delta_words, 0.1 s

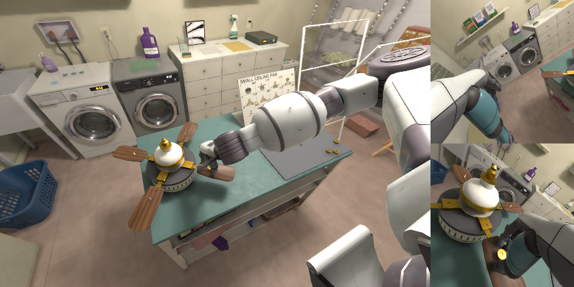R -22 565 409, 2 100 1, -45 0 89, 30, tips 21 33 153, 34 83 154, 9 84 154. L -592 128 60, 0 100 0, 42 0 -91, 119, tips 21 14 152, 30 -130 154, 6 -130 154. Base. Head -25 46. Camera 686, 0 72 69, 100 0 0

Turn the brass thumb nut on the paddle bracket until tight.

R right 1 ccw 25 tipleft 1 close 1t500500500i500500500m500500500 L right 0 tipaway 0 B500500500 E500500
